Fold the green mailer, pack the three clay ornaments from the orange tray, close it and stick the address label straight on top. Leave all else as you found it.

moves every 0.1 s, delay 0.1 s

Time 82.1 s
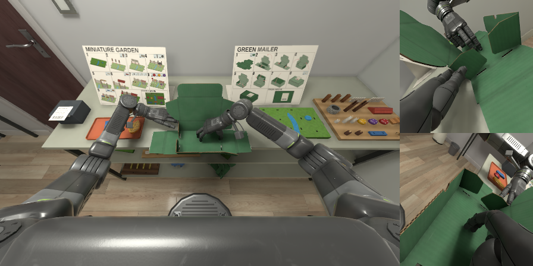C558 R508647331499600501400499500082t515499624i524594626m506598624r490541565l479539558e590605283 L452653351525597501403525497029t556396574i527357597m504347602r482355597l460377586e405614278 E500555

L500498495
L500500500i501500500
Li501500499
L500501502
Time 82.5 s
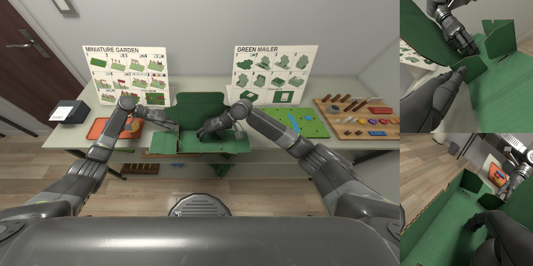C558 R508647331499600501400499500082t515499624i524594626m506598624r490541565l479539558e590605283 L452652349526597501403526497030t556396574i526357597m504347602r482355597l460377586e404615277 E500555

L500501503i501499498
L500500504i501499499
L500500504
L500500504
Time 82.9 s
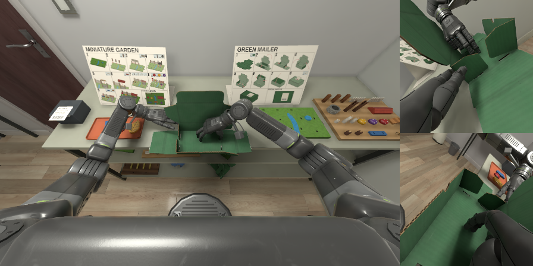C558 R508647331499600501400499500082t515499624i524594626m506598624r490541565l479539558e590605283 L452653350526597501403526497030t556396574i527356596m504347602r482355597l460377586e405614278 E500555

L499501504
L490502509
L479502514
L468499512
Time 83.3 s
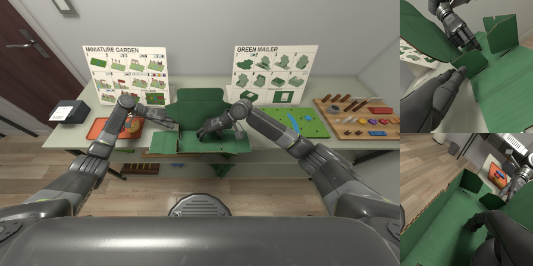C558 R508647331499600501400499500082t515499624i524594626m506598624r490541565l479539558e590605283 L448653354526597501403526497030t556396574i527356596m504347602r482355597l460377586e405612281 E500555

L462497504500499500500
L467496486500496501500
L477496468500492501500
L487497455500489501500
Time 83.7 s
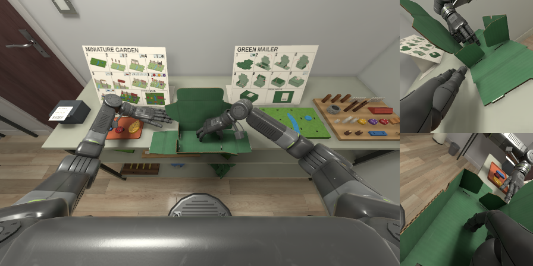C558 R508647330499600501400499500082t515499624i524594626m506598624r490541565l479539558e590605283 L434652349525597502404525491030t556396574i527356596m504347602r482355597l460377586e396612273 E500555

L494496449499488501500
L498496446499488502500
L501496445499488502500
L508499447499489501500
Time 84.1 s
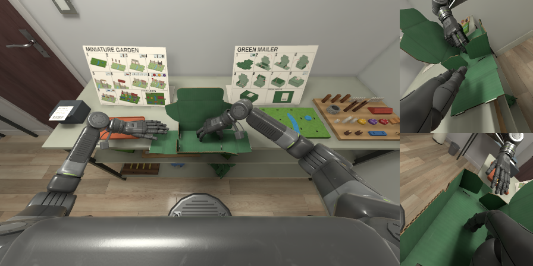C558 R508647331499600501400499500082t515499624i524594626m506598625r490541565l479539558e590605283 L432650327522597506406523474030t556396574i527356596m504347602r482355597l460377586e385616246 E500555

L516502449499489501500
L522504452499490501500e501500445
L526505452499490501500e507501446
L528506453499490502500e511500448
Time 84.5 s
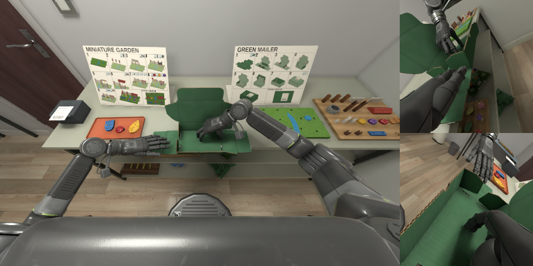C558 R508647331499600501400499500082t515499624i523594626m506598625r490541565l479539558e590605283 L440652305519598509411521459030t556396574i527356596m504347602r482355597l460377586e384616222 E500555

L528506454498490502500e515498449
L528505455498490501500e521497448
L529505458499491501500e527499450
L534503474499494501500e531508470
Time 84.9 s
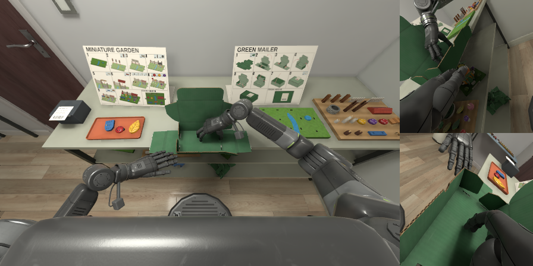C558 R508647331499600501400499501082t515499624i523594626m506598625r490541565l479539558e590605283 L451654286515598510418518446030t556396574i527356596m504347602r482355597l460377586e392615200 E500555

L540501492499497501500e534519492
L543499504e535524507
L538499509e532523513
L523496515e520518518
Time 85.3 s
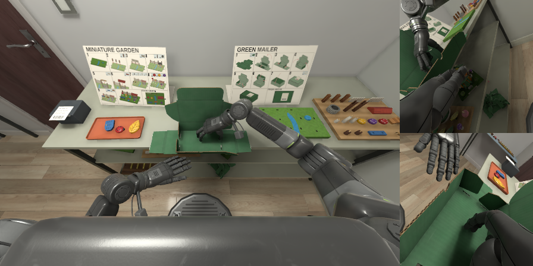C558 R508647331499600501400499501082t515499624i523594626m506598625r490541565l479539558e590605283 L468654284514599510419517444030t556396574i527356596m504347602r482355597l460377586e407624201 E500555

L507493519e507513521
L499495514
Ll500499499
L500500501
